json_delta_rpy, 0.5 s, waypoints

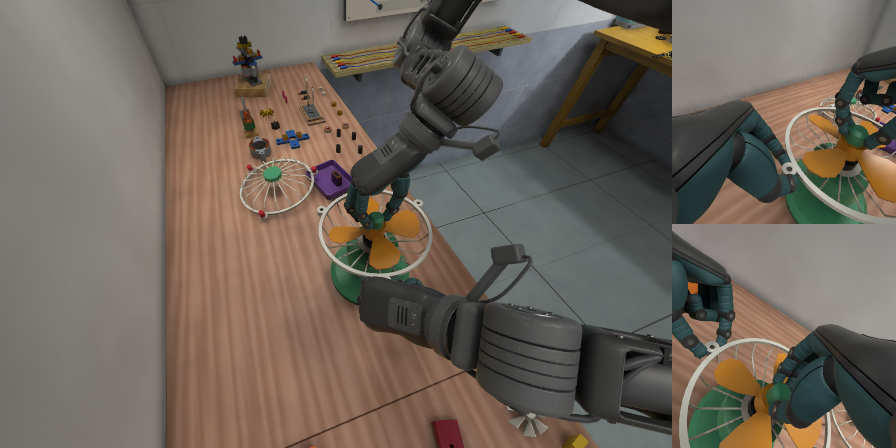R 395 -3 174, -1 2 -100, 100 -7 -1, 18, tips 15 29 124, 24 62 125, 6 62 125, -10 43 56. L 425 101 146, -28 -58 -77, -90 44 1, 5, tips 15 -33 124, 16 -59 125, 7 -45 64, -10 -43 56. Base. Camera 568 296 560, -21 -61 -76, -94 34 -1

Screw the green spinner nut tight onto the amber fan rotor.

{"right": {"position": {"x": 0.2, "y": 0.4, "z": 1.2}, "rotation": {"roll": -0.4, "pitch": -0.3, "yaw": -28.6}, "grip": 0.03, "thumb": {"thumb_x": 1.7, "thumb_y": 20.1, "thumb_z": -6.4}, "index": {"index_x": -1.7, "index_y": -9.9, "index_z": -3.8}, "middle": {"middle_x": -0.4, "middle_y": -8.9, "middle_z": -3.7}, "ring": {"ring_x": 0.0, "ring_y": 0.0, "ring_z": -0.1}}, "left": {"position": {"x": 0.0, "y": -0.1, "z": -0.1}, "grip": 0.00, "thumb": {"thumb_x": 1.1, "thumb_y": -6.0, "thumb_z": -2.0}, "index": {"index_x": 0.7, "index_y": 7.8, "index_z": -2.6}, "middle": {"middle_x": -0.2, "middle_y": 0.1, "middle_z": -0.7}, "ring": {"ring_x": 0.0, "ring_y": -0.5, "ring_z": -0.5}}, "base": {"forward": 0.0, "left": 0.1, "turn_left": 0.0}}
